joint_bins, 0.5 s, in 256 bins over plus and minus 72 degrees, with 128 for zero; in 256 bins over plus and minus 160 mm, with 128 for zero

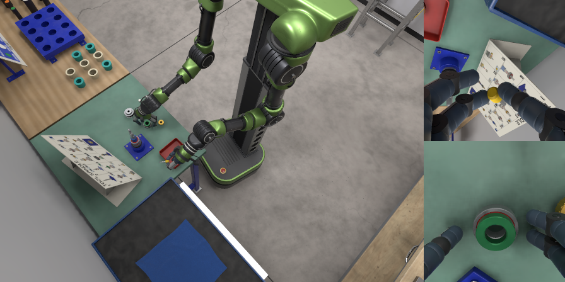R joints -9 2 74 -33 -49 -125, 516 -194 861, 0 0 -100, -87 49 0, 65, tips 0 -42 146, 12 40 146, -12 40 147. L joints -4 -14 126 -18 -52 -126, 525 182 1131, 51 -27 -82, 75 61 26, 12, tips 0 12 146, 12 -24 147, -12 -11 147. Torso joints 832. Base. Camera 592 595 2257, -23 -33 -92, -86 51 3

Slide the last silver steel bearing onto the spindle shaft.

128 128 127 128 128 128 112 128 134 128 128 121 129 128 122 128 128 128 128 128 128 128 0 128 128 128 128 128 128 128 128 128 128 128 128 128
